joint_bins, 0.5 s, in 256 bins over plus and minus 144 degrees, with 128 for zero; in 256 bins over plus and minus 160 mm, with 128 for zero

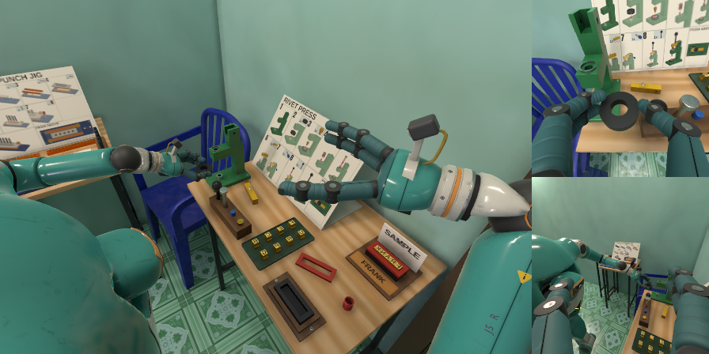R joints 52 38 12 100 -52 92 -128, 400 -148 453, -22 97 -7, 97 23 3, 126, tips 0 -75 146, 12 74 147, -12 74 147. L joints 7 61 -10 127 22 -46 124, 493 319 136, 85 -15 -50, -24 -96 -13, 46, tips 0 33 146, 12 -27 146, -12 -35 147. Torso joints 469. Base. Camera 130 -312 670, 56 54 -63, 70 -72 0

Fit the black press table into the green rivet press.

128 128 128 128 128 128 128 255 128 128 128 128 128 128 128 128 128 132 123 124 114 124 135 126 66 128 131 128 128 127 128 128 125 129 128 128 128 128
